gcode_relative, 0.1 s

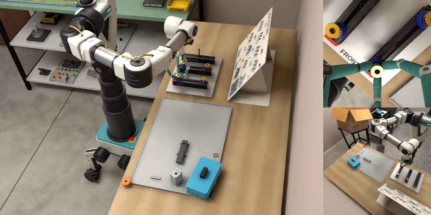R 395 33 73, 0 0 -100, 38 -92 0, 19, tips 0 -15 199, 14 8 199, -14 9 199. Base. Camera 1021 -1274 1375, -34 60 -72, 91 40 -9

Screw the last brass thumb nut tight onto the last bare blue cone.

G91 G1 X0.0 Y0.0 Z0.0 A0.0 B0.2 C-11.5 S3.7
